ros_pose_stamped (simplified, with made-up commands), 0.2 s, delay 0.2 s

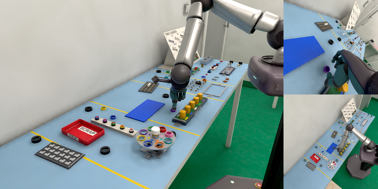R 458 -18 26, 0 -3 -100, 9 -100 3, 22, tips 16 21 106, 17 73 107, 6 43 74, -10 40 66, -21 39 59. Base. Camera 420 962 517, 18 -90 -41, -98 -19 0
pose: {position: {x: 0.4579, y: -0.0182, z: 0.0258}, orientation: {x: 0.999, y: 0.044, z: -0.002, w: 0.017}}
gripper: {position: 0.0221}
thumb: {thumb_x: 0.0163, thumb_y: 0.0209, thumb_z: 0.1062}
index: {index_x: 0.0166, index_y: 0.0727, index_z: 0.1075}
middle: {middle_x: 0.0063, middle_y: 0.0432, middle_z: 0.0741}
ring: {ring_x: -0.0099, ring_y: 0.0400, ring_z: 0.0656}
little: {little_x: -0.0214, little_y: 0.0388, little_z: 0.0594}
base: {forward: 0.0000, left: 0.0000, turn_left: 0.000}

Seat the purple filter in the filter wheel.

pose: {position: {x: 0.4570, y: -0.0178, z: 0.0006}, orientation: {x: 0.999, y: 0.045, z: -0.001, w: 0.017}}
gripper: {position: 0.0225}
thumb: {thumb_x: 0.0163, thumb_y: 0.0202, thumb_z: 0.1069}
index: {index_x: 0.0164, index_y: 0.0734, index_z: 0.1074}
middle: {middle_x: 0.0063, middle_y: 0.0432, middle_z: 0.0742}
ring: {ring_x: -0.0100, ring_y: 0.0400, ring_z: 0.0658}
little: {little_x: -0.0211, little_y: 0.0388, little_z: 0.0590}
